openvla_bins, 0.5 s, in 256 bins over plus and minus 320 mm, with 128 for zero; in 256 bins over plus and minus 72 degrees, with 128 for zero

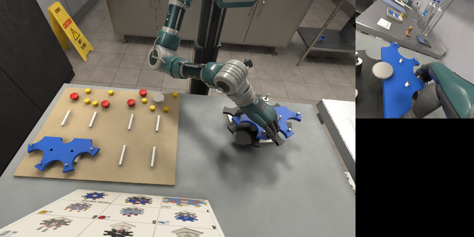R 269 23 597, 15 56 81, 85 34 -40, 96, tips 27 -26 116, 20 92 125, 3 87 127, -14 91 124, -29 107 100. Base. Camera 611, 4 -59 -81

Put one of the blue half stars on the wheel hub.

128 125 124 128 128 128 255 126 124 124 128 137 126 128 136 128 128 136 127 128 132 125 128 128 128
